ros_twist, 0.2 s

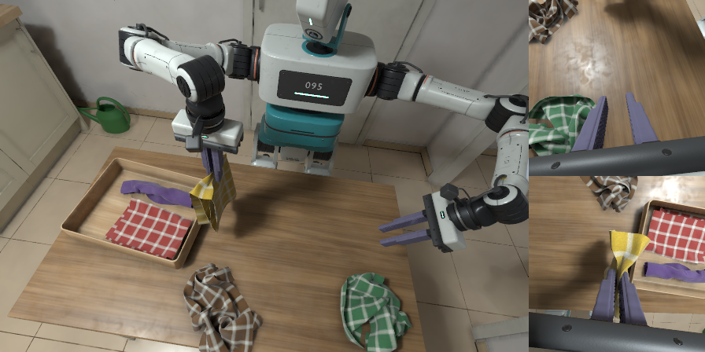R 460 -216 281, -1 0 -100, -11 -99 0, 8. L 491 238 160, -2 -57 -82, -100 3 0, 30. Base. Camera 829 -77 800, -59 -3 -80, -14 99 6

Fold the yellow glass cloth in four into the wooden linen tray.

right_twist: {linear: {x: 0.034, y: -0.136, z: 0.007}, angular: {x: 0.00, y: -0.04, z: -0.04}}
right_gripper: {position: 0.005}
left_twist: {linear: {x: 0.000, y: 0.000, z: 0.000}, angular: {x: 0.00, y: 0.00, z: 0.00}}
left_gripper: {position: 0.030}
cmd_vel: {linear: {x: 0.000, y: 0.000}, angular: {z: 0.00}}
